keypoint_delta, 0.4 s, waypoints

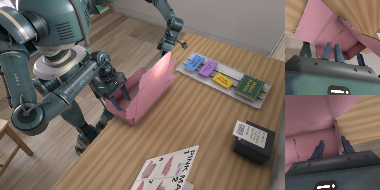R -80 647 530, 36 90 -25, -57 0 -82, 53. L 88 648 767, -31 86 -41, -9 -46 -88, 14. Base. Camera 744, 0 75 66, 100 0 0

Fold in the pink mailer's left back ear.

R529518534492508527472509497 L541535509476476485485481468 B500500500
